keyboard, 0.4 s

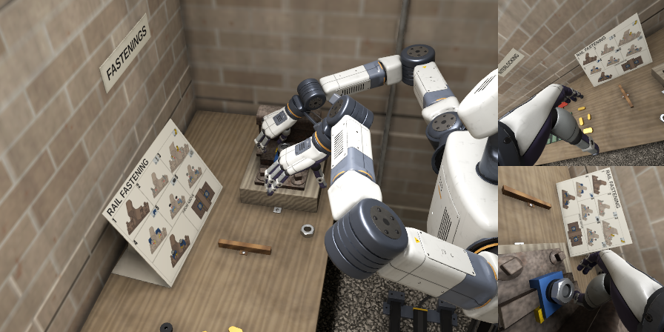R 18 1056 1290, -14 94 31, -92 0 -40, 43, tips 11 23 123, 24 81 125, 6 81 125, -10 40 66, -21 39 59. L 62 824 862, 0 100 0, 100 0 -6, 96, tips 15 12 123, 21 -106 124, 4 -106 125, -13 -107 122, -28 -104 102. Base. Camera 1223, -4 66 75, 100 6 0

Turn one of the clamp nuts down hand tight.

R> d27 f1 s10 z12 thumb 3 -3 0
